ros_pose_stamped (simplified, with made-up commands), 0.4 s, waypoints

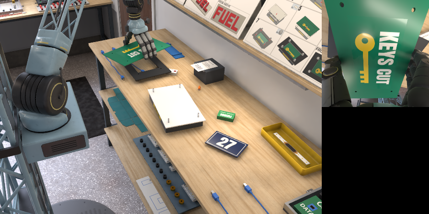R 573 561 94, 2 -3 -100, 37 -93 4, 152, tips 0 -103 169, 30 102 171, 0 102 170, -30 102 171. Camera 98 -1019 869, 29 77 -57, 93 -37 -2
pose: {position: {x: 0.5732, y: 0.5611, z: 0.0945}, orientation: {x: 0.982, y: 0.188, z: 0.006, w: 0.017}}
gripper: {position: 0.1523}
thumb: {thumb_x: 0.0000, thumb_y: -0.1031, thumb_z: 0.1691}
index: {index_x: 0.0303, index_y: 0.1017, index_z: 0.1710}
middle: {middle_x: 0.0000, middle_y: 0.1018, middle_z: 0.1704}
ring: {ring_x: -0.0303, ring_y: 0.1020, ring_z: 0.1706}

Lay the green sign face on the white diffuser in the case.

pose: {position: {x: 0.5733, y: 0.4980, z: 0.0958}, orientation: {x: 0.967, y: 0.254, z: 0.008, w: 0.020}}
gripper: {position: 0.1520}
thumb: {thumb_x: 0.0000, thumb_y: -0.0855, thumb_z: 0.1772}
index: {index_x: 0.0303, index_y: 0.0888, index_z: 0.1766}
middle: {middle_x: 0.0000, middle_y: 0.0921, middle_z: 0.1749}
ring: {ring_x: -0.0303, ring_y: 0.0920, ring_z: 0.1751}
